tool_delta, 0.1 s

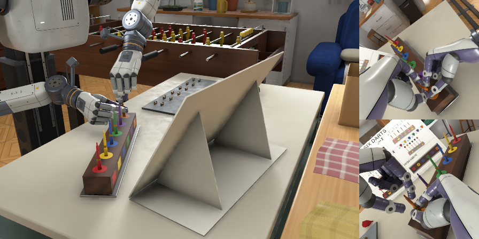R -169 374 944, 94 28 18, 18 0 -98, 0, tips 16 37 124, 17 53 126, 7 45 65, -10 42 57, -22 41 53. L -168 338 949, 1 100 0, 28 0 96, 5, tips 15 -33 124, 16 -61 125, 7 -44 74, -10 -40 66, -22 -39 60. Base. Camera 448, 0 40 92, 100 0 0

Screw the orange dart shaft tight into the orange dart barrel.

R500501501500501500501t500508498i501495498m500500500r500500501l500500500 L499499500500500484499t501500500i500500500m500500500r500499499l500500500
